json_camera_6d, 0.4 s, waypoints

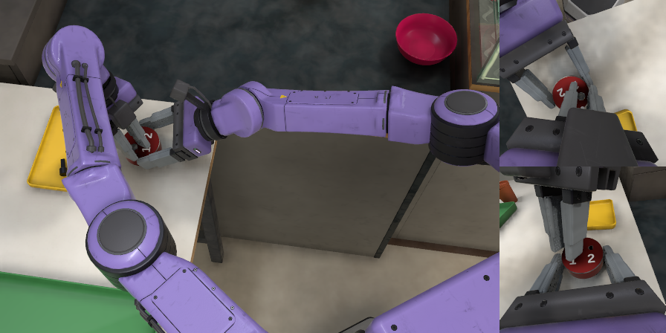R -184 -42 1040, -87 25 42, -4 -89 46, 69. L -201 -35 1011, 30 63 72, -62 70 -35, 21. Camera 920, -2 -46 -89
{"right": {"position": [-0.184, -0.042, 1.040], "rotation": [-0.488, -0.386, -0.783, -0.036, -0.887, 0.460], "gripper": 0.069}, "left": {"position": [-0.201, -0.035, 1.011], "rotation": [0.728, 0.335, -0.599, -0.616, 0.703, -0.355], "gripper": 0.021}}

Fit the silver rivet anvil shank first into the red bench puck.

{"right": {"position": [-0.185, -0.042, 1.041], "rotation": [-0.490, -0.387, -0.781, -0.035, -0.887, 0.461], "gripper": 0.059}, "left": {"position": [-0.202, -0.035, 1.011], "rotation": [0.728, 0.335, -0.599, -0.616, 0.703, -0.355], "gripper": 0.000}}
